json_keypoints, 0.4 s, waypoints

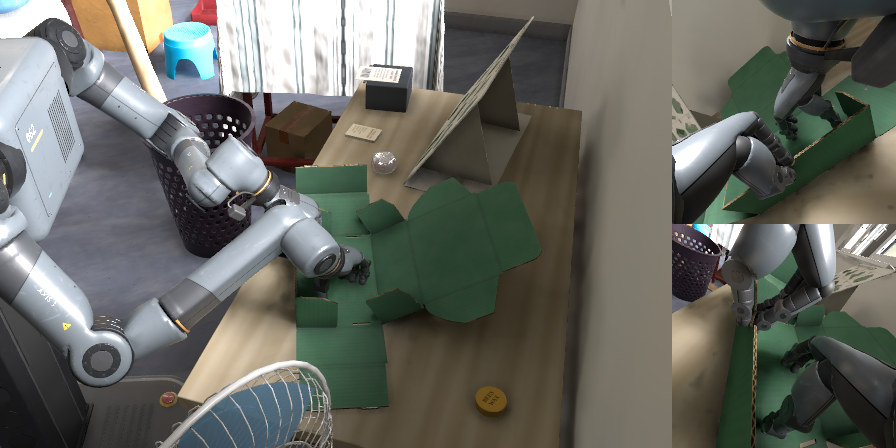R 588 -83 23, 0 0 -100, 51 86 0, 76, tips 17 1 123, 28 93 125, 6 94 124, -17 93 121. L 527 -23 73, 0 -1 -100, -100 -1 0, 0, tips 16 -30 122, 23 -43 122, 6 -45 122, -13 -48 121. Base. Camera 565 -964 926, 2 76 -64, 100 -4 -2
{"right": {"points": [588.1, -83.0, 142.7, 563.5, -124.7, 22.8, 612.5, -41.8, 22.6], "thumb": [16.9, 0.5, 123.3], "index": [27.8, 93.2, 124.8], "middle": [5.6, 93.6, 124.4], "ring": [-16.8, 93.5, 120.8]}, "left": {"points": [526.9, -22.3, 193.1, 517.2, -23.1, 73.1, 537.2, -22.9, 73.1], "thumb": [16.0, -30.4, 122.3], "index": [23.2, -43.5, 122.4], "middle": [5.6, -44.8, 121.8], "ring": [-12.6, -47.7, 121.2]}, "base": [0.0, 0.0, 0.000]}

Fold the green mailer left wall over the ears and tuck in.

{"right": {"points": [608.0, -90.9, 197.5, 568.2, -133.1, 77.6, 634.8, -38.2, 78.1], "thumb": [17.0, -22.9, 116.1], "index": [29.9, 116.0, 117.6], "middle": [5.6, 116.1, 118.7], "ring": [-18.8, 117.3, 115.4]}, "left": {"points": [528.6, -22.6, 180.7, 518.1, -22.5, 60.8, 538.1, -22.3, 60.7], "thumb": [19.5, -55.6, 113.3], "index": [22.3, -31.2, 116.2], "middle": [5.6, -41.6, 120.4], "ring": [-12.8, -47.6, 121.2]}}
